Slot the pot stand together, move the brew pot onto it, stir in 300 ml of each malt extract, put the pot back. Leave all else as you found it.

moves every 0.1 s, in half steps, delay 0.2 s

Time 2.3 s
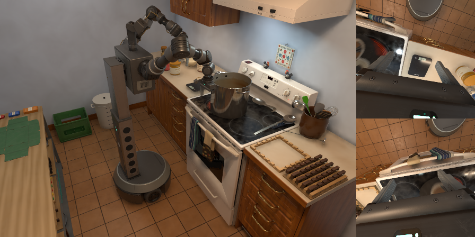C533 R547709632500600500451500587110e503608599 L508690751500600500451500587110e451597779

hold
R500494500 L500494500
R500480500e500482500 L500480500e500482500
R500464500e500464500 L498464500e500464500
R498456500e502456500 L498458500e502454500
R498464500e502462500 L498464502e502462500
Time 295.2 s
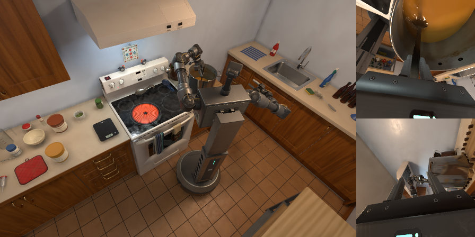C551 R708781612422468554478595524060e750777508 L583771612546587484556485582020e517705568

L510514576534500498500
L476510572532494512500
L443502549524488524500
L425496521512486531500
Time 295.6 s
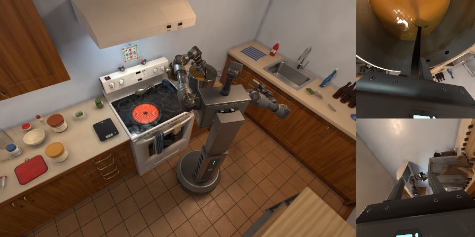C551 R708781612422468554478595524060e750777508 L589774623554584497556467576020e518712570

L424488481494488532500e507450483
L438482450479492527500e514450483
L469480430471494514500e510464488
L501480423466496500500e506482495
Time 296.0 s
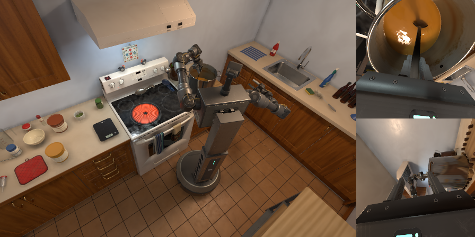C551 R707781612422468554478595524060e750777508 L576774628536593508556471578020e519705568

L531488432469500484500e493508502
L554494452477504472500e481528507
L570504484492508464500
L573510516507510464500
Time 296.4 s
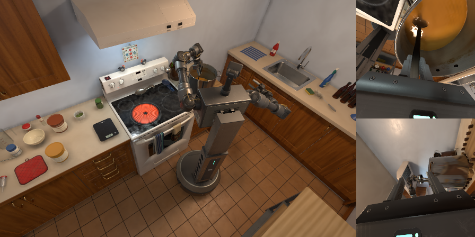C551 R708781612422468554478595524060e750777508 L576770613536592487555490583020e519701566

L559516547523508474500
L537516570532506485500
L502514576535500500500
L468510570531494516500
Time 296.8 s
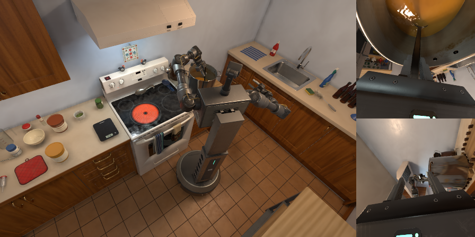C551 R708781612422468554478595524060e750777508 L589773618554584491556473578020e517711569

L438502546521488527500
L423494514507486531500
L426488475491488531500
L444482445478492525500
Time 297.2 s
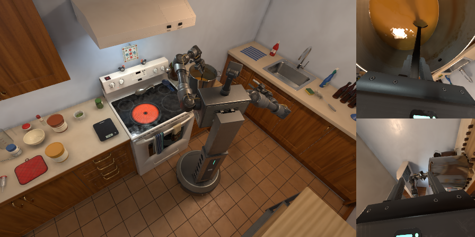C551 R708781612422468554478595524060e750777508 L582774630543590508556466575020e519710569

L476480428469494512500
L505480422465498498500
L536488436470502480500
L559496457480504469500
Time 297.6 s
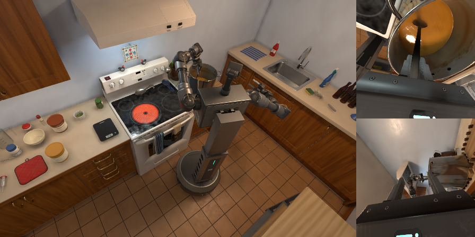C551 R708781612422468554478595524060e750777508 L572771619530595495555487582020e520702567

L570506490494508465500
L569512521511510466500
L551514551523508478500
L526512566532502491500
